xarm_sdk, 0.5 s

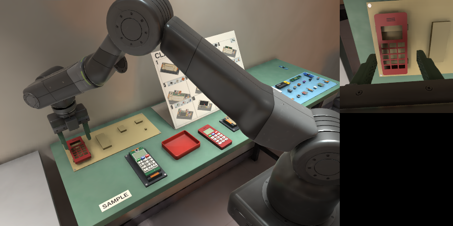R 601 407 57, 0 -1 -100, 5 -100 1, 66. Base. Camera -87 442 594, 70 -41 -58, -53 -85 -4
arm.set_servo_cartesian([601.2, 407.2, 57.4, 179.6, 0.0, 3.1])
arm.set_gripper_position(514)
base.move(0.0, 0.0, 0.0)

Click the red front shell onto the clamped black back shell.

arm.set_servo_cartesian([606.2, 412.8, 46.8, 180.1, -0.1, 1.5])
base.move(-0.1, 0.0, 0.0)
